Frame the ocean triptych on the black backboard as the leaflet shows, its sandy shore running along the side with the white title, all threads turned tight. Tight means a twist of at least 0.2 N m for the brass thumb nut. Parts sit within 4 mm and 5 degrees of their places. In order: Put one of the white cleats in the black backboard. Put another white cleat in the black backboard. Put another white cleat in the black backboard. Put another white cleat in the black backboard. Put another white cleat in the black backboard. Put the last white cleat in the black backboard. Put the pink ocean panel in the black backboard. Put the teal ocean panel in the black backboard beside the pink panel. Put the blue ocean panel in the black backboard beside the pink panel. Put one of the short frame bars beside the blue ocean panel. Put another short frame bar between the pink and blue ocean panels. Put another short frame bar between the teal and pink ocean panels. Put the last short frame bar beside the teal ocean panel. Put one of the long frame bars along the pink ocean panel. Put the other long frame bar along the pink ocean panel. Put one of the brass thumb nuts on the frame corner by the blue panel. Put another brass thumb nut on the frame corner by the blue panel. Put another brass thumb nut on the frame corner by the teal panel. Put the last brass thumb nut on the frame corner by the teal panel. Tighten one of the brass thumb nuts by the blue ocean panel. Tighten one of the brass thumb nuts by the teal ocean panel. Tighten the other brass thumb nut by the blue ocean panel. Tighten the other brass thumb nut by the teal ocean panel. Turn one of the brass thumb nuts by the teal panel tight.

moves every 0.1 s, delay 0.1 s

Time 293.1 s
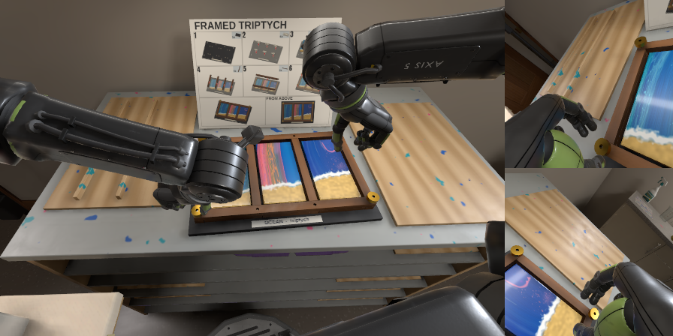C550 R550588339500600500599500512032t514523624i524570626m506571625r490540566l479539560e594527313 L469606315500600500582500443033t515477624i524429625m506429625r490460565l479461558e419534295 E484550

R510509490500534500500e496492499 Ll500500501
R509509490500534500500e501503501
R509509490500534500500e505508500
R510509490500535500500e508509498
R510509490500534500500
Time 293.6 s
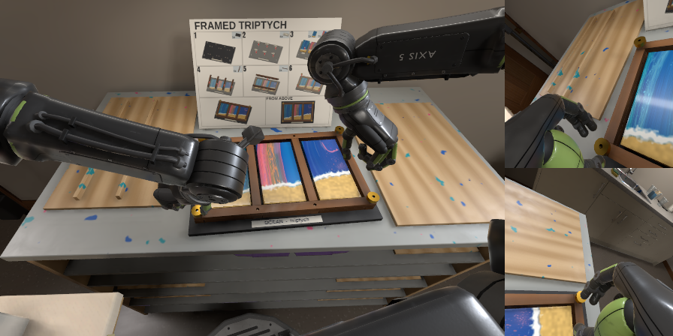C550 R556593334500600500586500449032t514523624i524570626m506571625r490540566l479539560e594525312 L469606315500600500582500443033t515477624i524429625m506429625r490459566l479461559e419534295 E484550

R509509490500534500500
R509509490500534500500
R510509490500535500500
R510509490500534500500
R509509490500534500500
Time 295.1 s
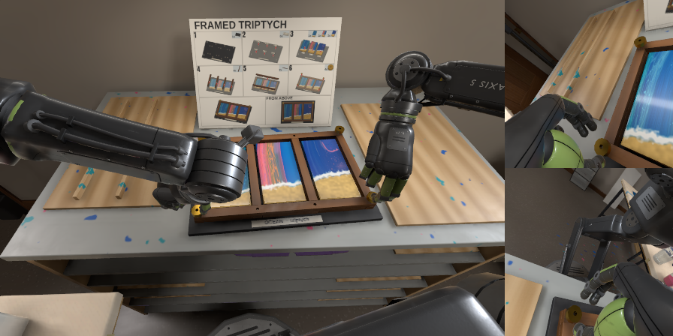C550 R567604325500600500475499403032t514523624i524570626m506571625r490540566l479539560e615542296 L469606315500600500582500443033t515477624i524429625m506429625r490459566l479461559e418534295 E484550

hold
hold
R499507499501500499500 L500506499i500501500
R500515498t501501500i500499500 L501513500
R501516498t501505499i499497499m500498500r500500499l500500499 L501514500t500495499i500503499m500502499l500499499
R500513499t500502500i500498500r500501500l500499500 L500511499t500498500i500502500m500502500l501500500
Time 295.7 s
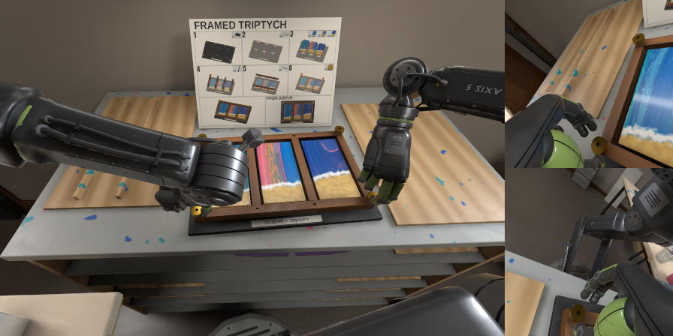C550 R567608325500600500475500403032t515524624i524570626m506571625r490540566l479539560e615543296 L470609316500600500582500443032t515477624i524430625m506429625r490459566l479461559e419536296 E484550

R499508499t500503500i500498500m500499500 L499508498t500497500i500502500m500502500
R499503499i500497500m500496500r500500501 L499504499t500498501i500503501m500503501l500500501
R499500499t500503500i500495500 Lt500497500i500505500m500504500
Rt500503500i500495500m500496500 Lt500496500i500505500m500505500
Rt500503500i500498500m500496500 Lt500496500i500506500m500506500
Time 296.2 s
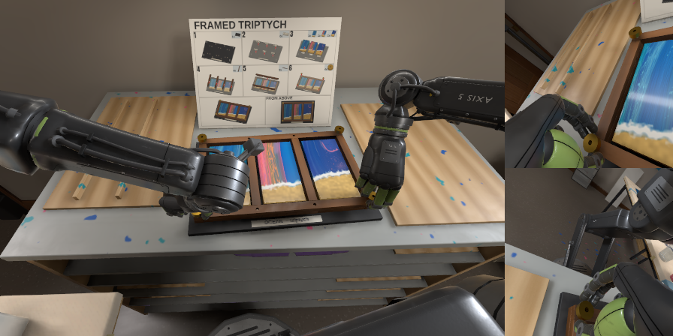C550 R567612325500600500475500403024t515528624i524566625m506566625r490540566l479539560e615544297 L470613316500600500582500443024t515473624i524434626m506433626r490459566l479461560e420538297 E484550

Rt500503500i500501499m500496500 Lt500496500i500502500m501500500
R500499499t500501500i499497500m500499500 Lt500501500m500502499
Rt500506499i499495499m500498499r500500498l500501498 Lt500495499i499503499m500504498l501500499
Rt501508498i499493499m500497498r500500497l501500497 Lt501491497i499506498m499507497r500500497l501500497
Rt501509497i499493498m500495498 Lt501488496i499507497m500508497
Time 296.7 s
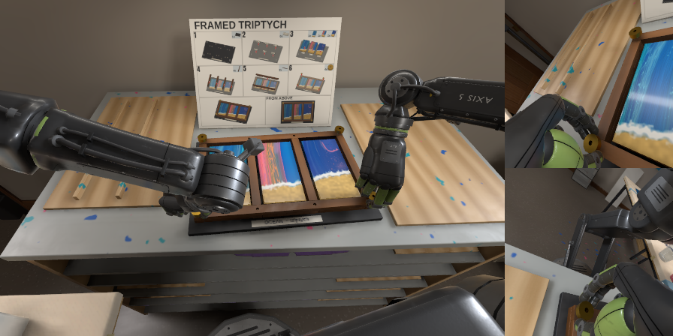C550 R567612325500600500475500403020t515530624i524564626m506565625r490540565l479539559e615544297 L470613316500600500582500443019t515470624i524437626m506435626r490459566l479461559e420538297 E484550

R499499499500504500500t501508498r500500497l501501497 L500499498500504500500i499507498r500500497
R499499499500510500500r500500497l501500497e506508493 L500499498500510500500t501488497i499507498r500500497l501500497
R499499499500526500500 L500499499500526500500t501489497m500508497
R499499499500543500500t501509498r500500497l500500498 L500499500500543500500t500489497r500500497e473487486
R499499500501550500500m499495498l500500498 L500499499500550500500t500491498i499505499m500507498r500500497l500500498
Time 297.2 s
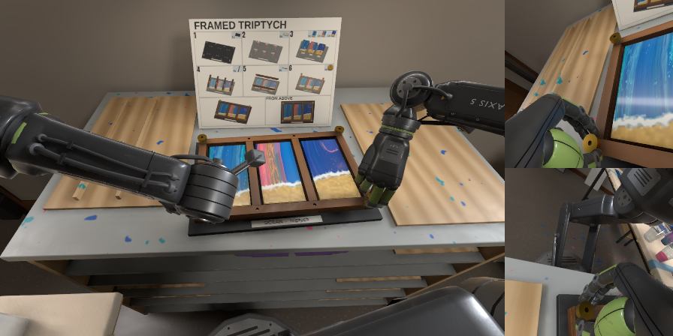C550 R567612325501600500448500414019t515530624i524563625m507564625r490540561l480539555e618547293 L470613316500600500563500422017t516469624i524438625m506436625r490460561l479461555e416537295 E484550

R499499500501551500500t501511497i499493498r500501497 L500499499500551500500t500492498i499504499m500506499l500500498e458490475
R498499500500551500500m499495498l500501498 L500499500500551500500t500490497m499506498r500499497
R499499501500551500500t501512496m500494498r499501498 L500499500500552500500t500488497i499505499m499506498l500499498e461494469
R499499501500551500500 L500499499500552500500t500489497i500504499
R498499501500549500500r499501499l500501499 L500500499500549499500t500488497r499499499e482485477
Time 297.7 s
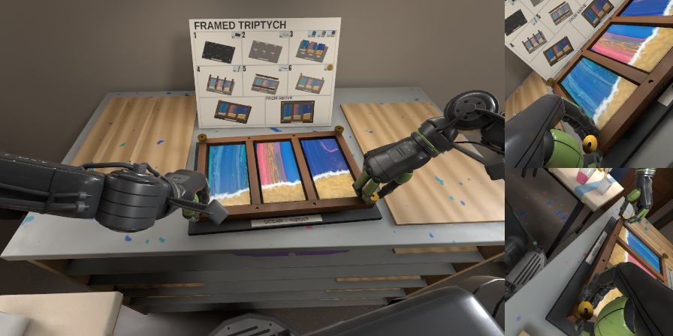C550 R567612325501600499400501494018t516530624i524563625m506563624r490541557l479540552e627558271 L470613316499600499471499404017t515470624i523440625m506437625r491459557l479460552e396532282 E484550

R499499501501534500500m500496499 L500499500500534499500t500487496i499504498l500499499
R499499501501520500500 L500499501500520499500r499499499
R499499501500513500500t500514497r500501499l500501499 L500499501500513499500t500489497i499503499r500498499
R499499502500511500500 L500499501500512499500t500488497l500499500
R499499501500511500500 L500499501500512500500t500487496i500504499
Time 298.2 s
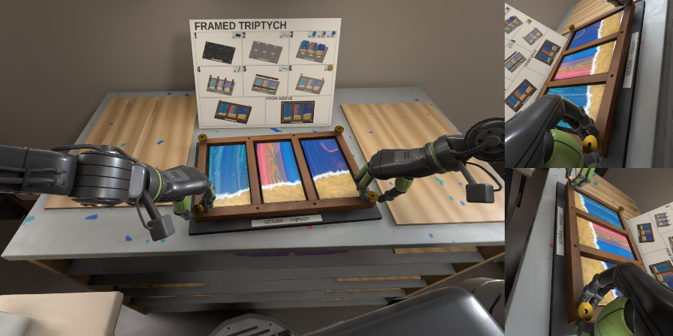C550 R567612325500600499410500543019t515529624i524562625m507563625r490542556l478542551e629563256 L470613316500600500429500430017t516470624i523440625m506437625r490457556l478459551e392525276 E484550

R498499501500511499500 L500500500499512500500
R498499501500511499500 L500500500499512500500
R499500501501511500500 L500499500500511500500e518481503
R499500501501510500500e499504494 L500499501500509500500e511490502
L500499501500505500500
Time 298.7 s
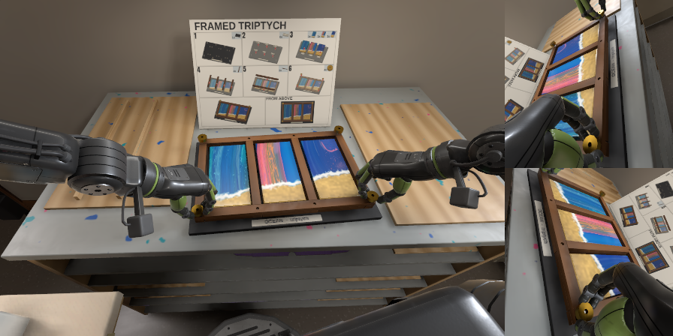C550 R567612326499600500421500562018t514529625i524561625m507563625r490542556l478542551e629564251 L470613316500600500415500447017t516470624i524440625m506437625r490457556l478458551e399515276 E484550

hold
hold
R499499499499495499500t502512497i499496499r500501500 L499500500499496500500t498489497i499503499e499500500
R500499498500490499500t501505499i500499500m500499500 L498500499499491500500t499495499i500501500m500502500e493506498
R500499499500484499500t500499500i500501500m500501500r500499500 L498500498499484500500t500501500i500499500m500499500
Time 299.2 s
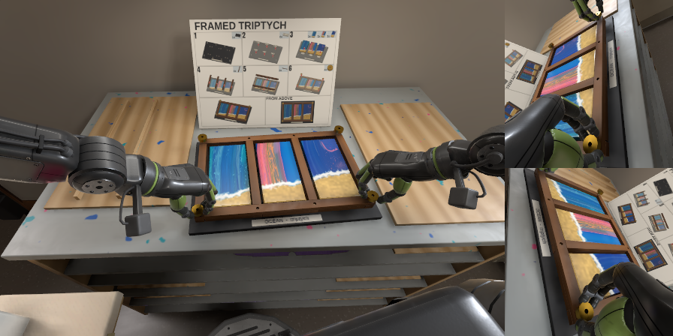C550 R567612325500600500421500561019t514530625i524562625m506564625r490543556l478542550e629564251 L470613316500600500415499447017t516470624i524440625m506437625r490457556l478458551e400514276 E484550

R499499499500478500500t499496500i500502500m500502500r500499500 L498500499500477500500t501503500i500497500m500498500
R499499499500474500500t499494500i500503499m500504499 L498500500501474499500t501505500i500496500m500497499
R499499499500472500500 L498499500501472500500
R499500499500464499500m500502500 L500499500500463500500t500501500i500498500
R500500500500454499500t501500500i500502501r500499502l500500502 L501499500500454500500e518516524
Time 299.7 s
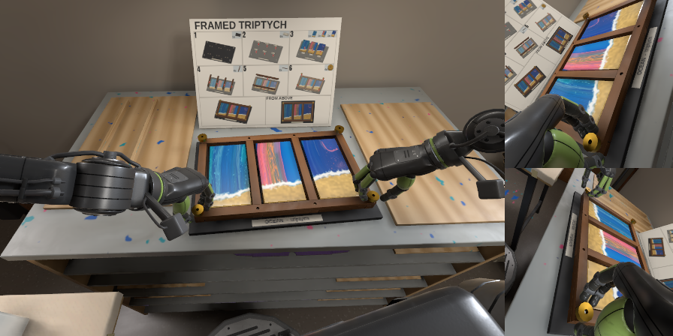C550 R567612325500600500402500519028t514524625i524566625m507568624r490542556l478542550e629562258 L469613316500600499448499415026t516475624i525434626m506433625r490457556l478458551e390528276 E484550

R500499501500449500500t501501500r500499506l500499503 L500499500501449499500
R499499500500449500500i499501500r500499505l501498506 L500500500501449500500t499500500i500498500m500499500r500501502l500501501e540506533
R498499499500449500500l500499503 L500501499500449500500r500502506l501502505
R498499499500448500500t500502500i499498500r500500505l501498506e480481546 L500500498500448500500t499500500i499500500m501500500r500503510l501503509e546507528
R499499499500449499500t501506499i500496500m500498500l501499503 L499500498499448500500t500495499i499504499m501502499r500502507l501502506
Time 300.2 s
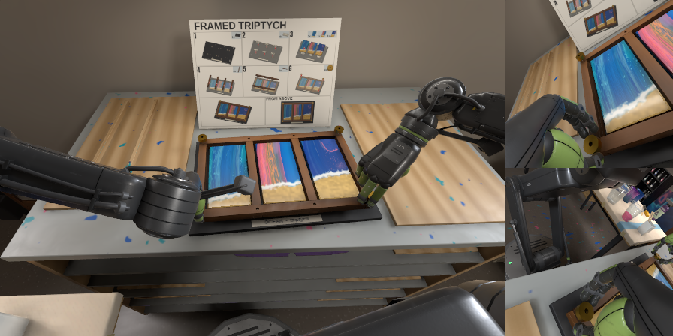C550 R567612325500600500428500431028t515525625i524568625m507568625r490541561l478540555e623553283 L470613316501600500540500408027t515474624i524433625m506432625r490458560l478460554e405535290 E484550

R499498499500454499500t500506500m500496500l501499504 L500499498499453501500t500496500i500505500m501504500r500501505l500500504
R499499498500474500500t500505500i500495500m500496500l500500501 L500499497499474501500i500504500m500504500l500500501
R499499498500500500500t500499500i500499500m500496500 L500500498500500501500t500503501i500501501m500504501r500500501
R500499498500525500500t500501500m499500500 L500500497500525501500t500498500i499500500m499500500e488491494
R500499499500543500500t501506498i500498499m500499499 L499500497499543500500t501493498i499502499m500501499r500499498l500500498
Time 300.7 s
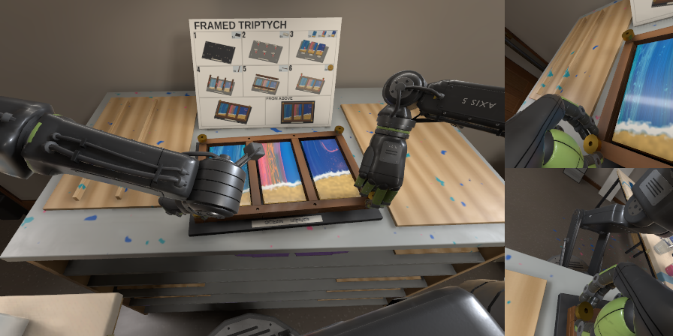C550 R567612325501600500464501407021t515528625i524564626m507564625r490541566l479539559e617548295 L470613316500600501575500433022t515473624i524437626m507435626r490460566l479461559e418539296 E484550

R500499499500551500500t502512497i499496499m500497499r500500497l501500497 L499499498499551500500t501488497i499505498m500504498r500500497l501500497e464488479
R499498499500552500500t502514496i499494498m500495498 L499499498500551500500m500505498r500500497
R499498499500551500500t501510497r500500497 L499499499500551500500t499490497i499507498m500506498r500500497l501499497e457491470
R499498499501551500500t501509498i500496499r500500497l501501497 L499499499500551500500r500500497
R499498499501549500500t501508498e509521452 L499498499500550500500t499490497r500500497l501499498e468490470
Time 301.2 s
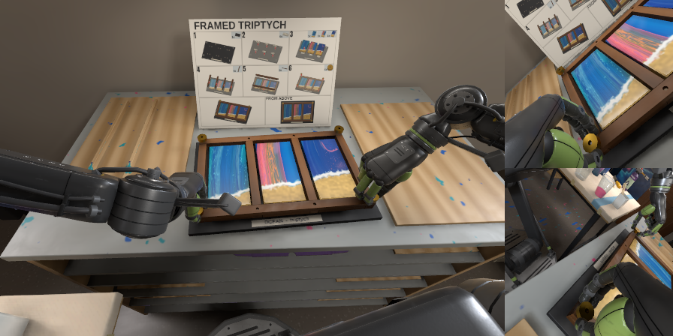C550 R567612325501600499403501476018t515530624i524563625m506564625r490541563l479539556e626555275 L470613316500600499490499400018t516469624i523437625m506436625r490460562l479461556e399534285 E484550

R500498499500547500500i499497499m500496499r500500497 L498499499500548500500r500500497l500500498
R500498499500535500500r500500497l500500498 L499499499500536499500l500500498
R499498499500522500500 L499498499500522499500r500499497l500500498e501484493
R499498499500515500500 L499498500500515499500
R500498499500513500500r500501498l500501498 L499499500500513499500t500494499i500504499m500504499l500499498
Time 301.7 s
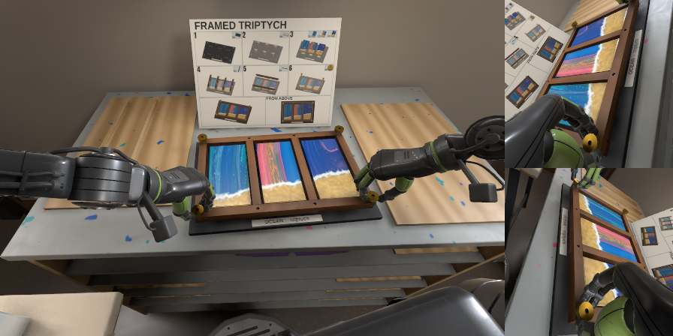C550 R567612325501600499408501540019t515530624i523563625m506564625r490540559l479540553e629562256 L470613315499600500431499428018t515469624i523437625m507436625r490459558l479460553e390527275 E484550

R499498499500513500500e500504490 L499499499500512500500r499499498
R499498499500513500500 L499499499499513500500
R499498499500513500500r499501499l500501499 L499499499499513500500t500493498r499499499l500499499e519476503
R500498499500510500500t501505499i500498500m500497499r500501499 L499499499500510500500t500495499i500502500m500502499r500499500l500499500
R499498499501501500500t500501500i500499500m500499500r500500501l500500501 L499499500501502500500t500499500i500501500m500501500r501500500l500500501
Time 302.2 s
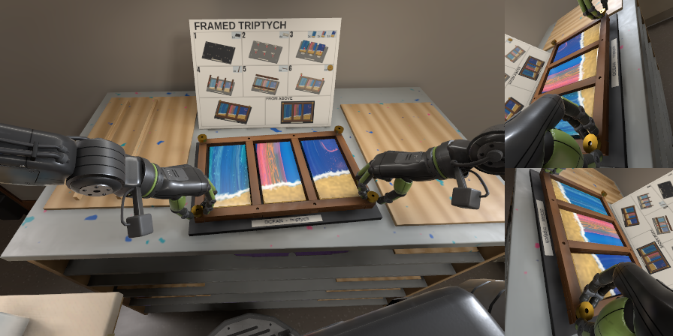C550 R567612325500600499421500561019t515530624i523563625m506564625r490542557l478541551e628564251 L469613316500600499416499446018t515470624i524438625m507436625r490458556l478459551e397517275 E484550

R499498499501492500500t500498500i500501500m500501500r500499501l500499501 L499499498500493500500t500501500i500498500m500498500l500501501
R499499499500483500500t500497500i500504500m500504500 L500499498500483500500t500503500i500496500m500496500r500501500
R499499499500476500500 L500500499500476500500
R499499499500474499500t500498500e499499520 L498499501501473500500
R499499500500470499500r500500502l501499502 L499499501501469500500t500502500i500498500r500501502l501501503
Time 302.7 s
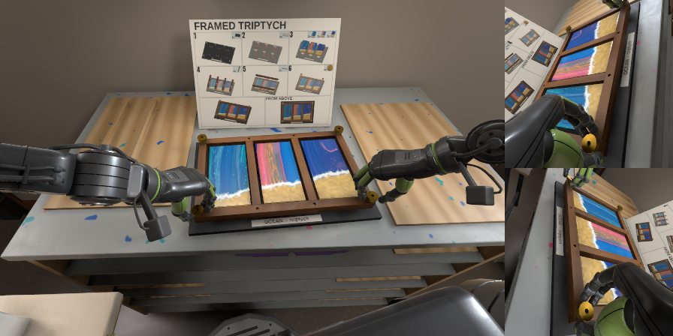C550 R567612325500600500407500538026t515527624i524567625m506568625r490541557l478541552e629563254 L469613315500600499432499427025t515473624i524434625m507432625r490459556l478459552e392524275 E484550

R500499500500461500500t500499500r500499504l501499504 L500499500501460499500r500499504l501501504e506520515
R500500499499452500500i500501500l500499503 L500499500500452499500r500501505
R499499500500449500500t500499500l500501504 L500499500500449500500l500500503e534507531
R499499500500448500500r500500502l500500503 L500499499500448500500r500500502l500500503
R499499499500449500500r500500502 L500500499500448500500r500500502e546507531
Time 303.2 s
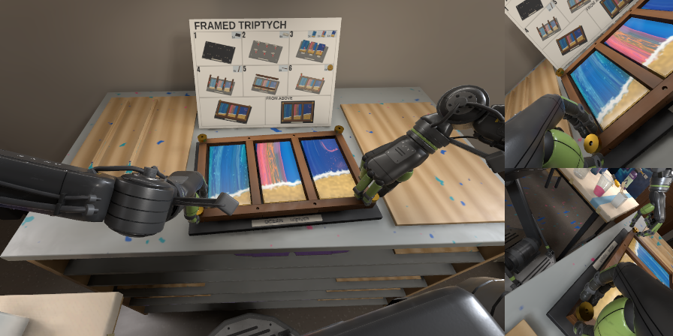C550 R567612325501600500409501458028t515526624i524568625m506568625r490540561l478540556e626556274 L470613316501600500508500400027t515474624i524432625m507432625r490460562l478460556e398533284 E484550

R498499499500450500500t500502500i500499500m500499500r500500504l501499503 L500500498500449500500t500499500i500501500m500501500r500500504l501501503
R498499499500449500500t501507499i500497499m500496499r500500502l501500501 L500500498500448501500t500494499i499503499m500503499r500500502l501500501e541511522
R498499499500458500500t500505500i500495500m500495500r500500503l500500501 L499500498499458501500t500495500i500505500m500505500r500500503l500500501
R499498499500481500500t500499500m500495500 L500499497499482501500
R499498498500507500500i500497500m500496500 L499499497500507501500t500502500i500503500m500499500
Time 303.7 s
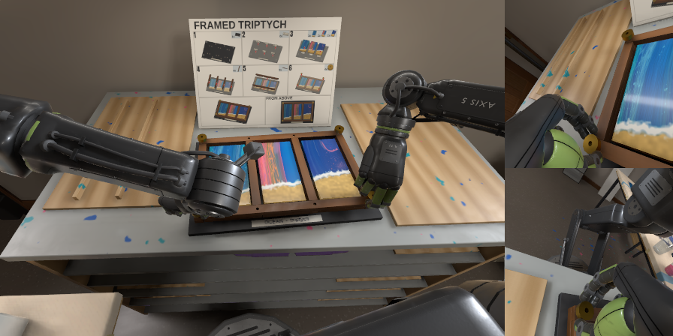C550 R567612325500600500471500404021t516529624i524565625m506565625r490540566l479539559e616548295 L470613316500600500580500440021t515471624i524436625m507434625r490460565l479461559e418539296 E484550

R500498498501532499500t500503499i500500499m500499499r500501500 L499500498500531500500t500499500i499500500m500501500
R500499499501547499500t500509498i499498499m500498498r500501498l501500499 L499500498499546500500t500494499i499502499m499503499r500500498l501500499e470488484
R500499499500550500500t501514497i499496499m499495498r500500497l501500497 L499499498499550501500t501489497i499504498m499506498r500500497l501500497
R500498499500551500500m499494498r500500497 L499499498500551500500t501488497i500506498m500506498e458491473
R500498499500551500500i499495499m499493498r500500497 L499499499500552500500r500500497
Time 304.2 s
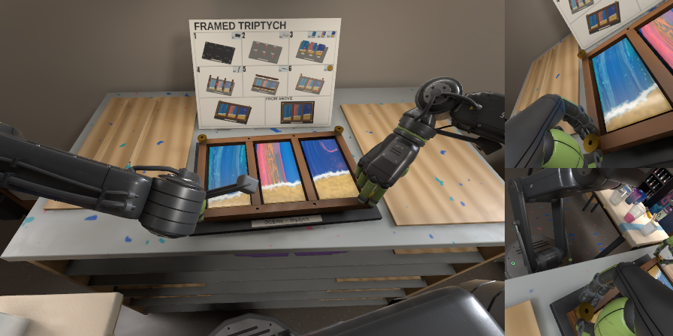C550 R567613325501600500417501445019t514530624i523563625m506564625r490540564l479539557e623552283 L469613316500600499524499403018t516470624i523437625m506436625r490460564l479461557e407535291 E484550

R499499499501551500500m500492497r500500497l501500498e512522451 L498498499500552500500t500489497i500506499r500500497l500500498e461492467
R499499499501551500500i499494498r500500497l501500498 L499499499500553500500i499506499m500506498l501500498
R499498499500545501500r500500497l500500498 L499499499500546500500t499489497r500500497l501499498e485483479
R500499499500531501500t501512497r500500497l500500498 L499498499500531499500r500500497l500499498
R500499499500519500500 L499499499500519499500
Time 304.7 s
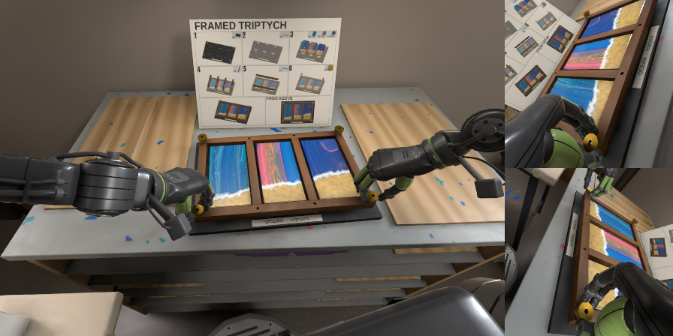C550 R567612325500600499405500531018t515530624i523563625m506563625r491540560l479539554e629562259 L469613316499600500439499421018t516469624i524437625m507436625r491460560l479460554e390529276 E484550

R500498499500514500500r500501498l500501498e499506490 L499499499500514499500t500491497i499505498m499505498r500499497l500500498
R499498499500513500500 L499499499500513499500t500493498i499503499m499504499l500499498
R499499499500513500500 L499499499500513500500
R500499498500513500500t502512497i499495499r499501499l500501499 L499499499500513500500r499499499
R500498498500513500500t502511497m500494498 L499499499499513500500i500504499e519478503
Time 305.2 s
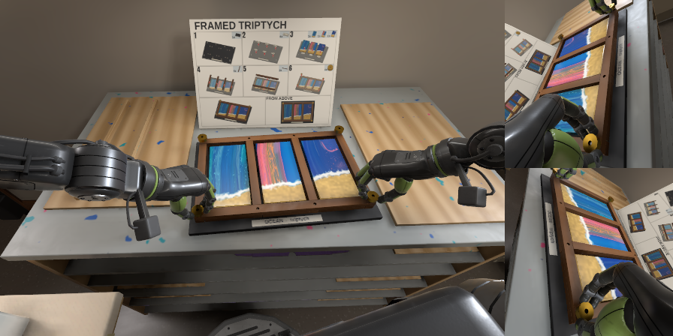C550 R567612325500600499416500555018t514530624i523563625m506563625r491541558l479540552e629564252 L469613316500600500420500440018t515469624i523437625m506436625r491459557l479459552e393521275 E484550

Rt501505499i500498499m500497499 L499499500500507500500t500497499i500502499m500502499
R499499499501498500500t500499500i500500499m500499500r501499501l500499501 L499499500501498500500t500501500i500499500m500499500r501501500e510489501
R499499499501487500500t500497500i500502500m500502500 L500499498500489500500t500502500i500497500m500497500e492509499
R499499499500478499500t500496500i500503500m500503500 L500499498499479500500t499503500i500496500m500496500
R498499499500473499500 L498499500500473500500i500497500
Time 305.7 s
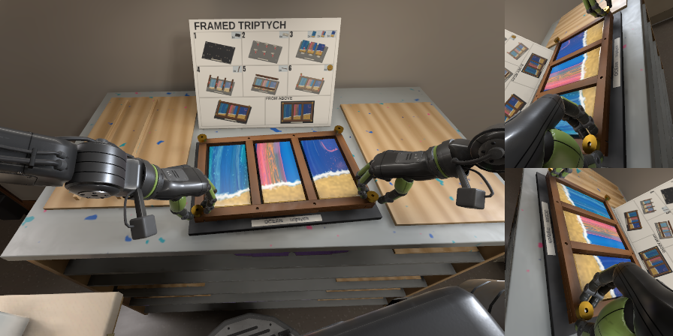C550 R567612325500600500414500552022t515529624i524565625m506566626r491540558l478540552e628564251 L469613315500600499421499438022t516471624i523435625m506434625r491459557l479459551e397516275 E484550

R499499500500471500500 L498499501501471500500
R500499500500464500500m500501500r499500503l500500502 L500499500501463500500t500501500r500500501l500500501e502523513
R500499500500455500500i500501501r499500504 L501499500501454500500r500500502
R499499500500450500500r500499504l501499505 L501499500501449499500l500501502e530511530
R499499500500448500500i500501500r500500502 L500500500500448499500t500501500i500499500r499501502l500502504
